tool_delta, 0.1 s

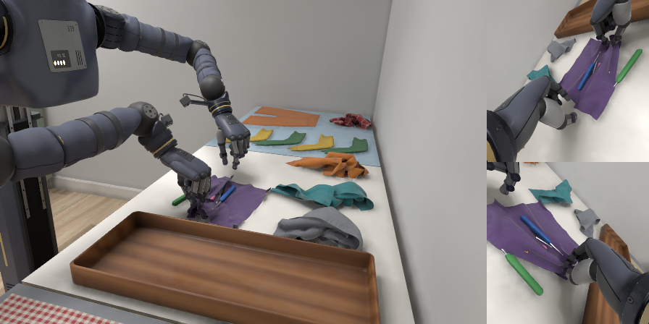R -97 372 741, 4 100 0, 99 -4 -14, 0, tips 17 43 122, 17 57 125, 7 45 63, -10 43 56, -22 42 51. L -25 346 941, 2 100 -3, -62 4 78, 17, tips 15 -25 124, 15 -69 125, 7 -44 75, -10 -40 66, -21 -39 60. Base. Camera 401, 1 34 94, 100 -4 0

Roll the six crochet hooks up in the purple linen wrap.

R500500501500500500500t500510496i502484493m500500500r500500500l500500500 L502499504500500494501t501501500i500499500m500500500r500501501l500501500 B500500500
